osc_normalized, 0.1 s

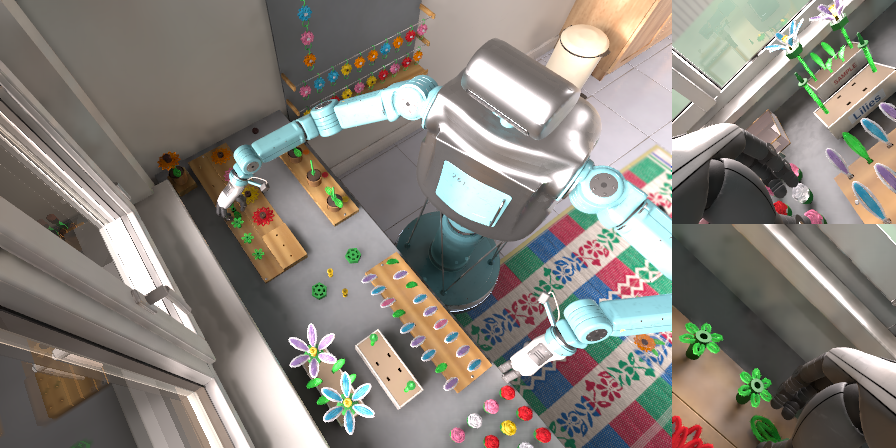R 531 -613 39, 0 0 -100, 95 -30 0, 33, tips 15 23 125, 24 71 126, 7 71 125. L 471 312 202, 0 0 -100, -97 25 0, 28, tips 15 -25 124, 24 -68 126, 6 -68 125. Base. Camera 841 111 1248, -35 -31 -88, -62 79 -3

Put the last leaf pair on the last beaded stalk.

[-0.017, -0.034, 0.021, 0.000, 0.000, 0.000, 0.43, 0.000, -0.022, 0.006, 0.000, 0.018, 0.006, 0.000, 0.011, 0.006, 0.000, 0.000, 0.000, 0.000, 0.000, 0.000, 0.42, 0.000, 0.000, 0.000, 0.000, 0.000, 0.000, 0.000, 0.000, 0.000, 0.000, 0.000, 0.000]
